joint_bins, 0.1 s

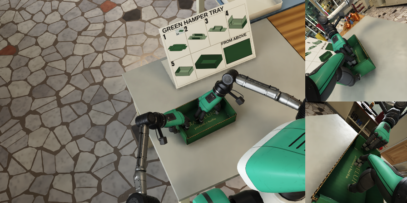R joints 69 20 -62 64 90 -72 -64, 564 -15 17, 1 0 -100, -9 100 0, 67, tips 16 5 125, 24 84 125, 6 89 125, -9 41 64, -22 40 58. L joints 52 38 -41 83 91 -73 -62, 541 128 38, 2 -15 -99, -9 98 -15, 16, tips 15 -36 123, 24 -66 126, 7 -66 124, -9 -41 61, -22 -40 55. Torso joints 202. Base. Camera -138 341 1327, 55 -10 -83, -35 -93 -12

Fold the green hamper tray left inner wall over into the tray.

128 128 128 127 128 128 127 187 128 128 128 128 128 128 128 128 128 128 128 128 128 128 128 128 128 128 127 128 128 127 7 129 116 123 127 133 126 128 134 126 127 128 127 128 127 127 128 128 128 128
